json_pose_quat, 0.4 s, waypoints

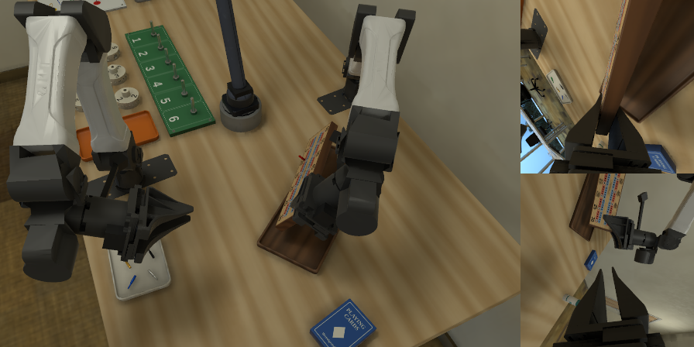R 313 -249 173, 40 84 -35, -16 45 88, 16. L 335 -42 83, -28 -46 -84, 63 57 -52, 18. Camera 710 -328 762, -55 30 -78, 47 88 1
{"right": {"position": [0.313, -0.249, 0.173], "rotation": [0.220, 0.040, 0.821, 0.525], "gripper": 0.016}, "left": {"position": [0.335, -0.042, 0.083], "rotation": [0.044, -0.372, -0.885, 0.276], "gripper": 0.018}}

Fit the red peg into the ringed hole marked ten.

{"right": {"rotation": [0.221, 0.043, 0.821, 0.525]}, "left": {"position": [0.335, -0.043, 0.080], "rotation": [0.051, -0.409, -0.868, 0.277], "gripper": 0.008}}
